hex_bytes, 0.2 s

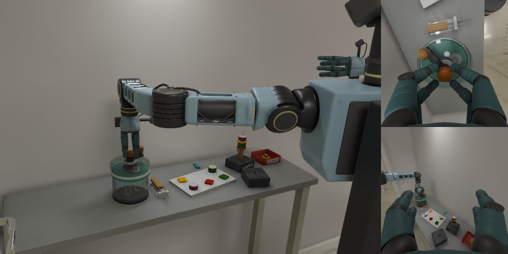R 473 171 1221, -96 7 28, 27 -2 96, 112, tips 19 -66 131, 19 66 131, -19 66 131, -19 -66 131. L -186 476 1099, 0 100 0, 25 0 -97, 21, tips 19 19 131, 19 -18 131, -19 -18 131, -19 18 131. Base. Camera 648, 2 33 95, 100 -5 0

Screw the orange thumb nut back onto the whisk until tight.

80080080080080080000080080080080080080080080080080080080080280180D800800800D4A7FF7DC80280081C7FC8008198008007E3802800800800
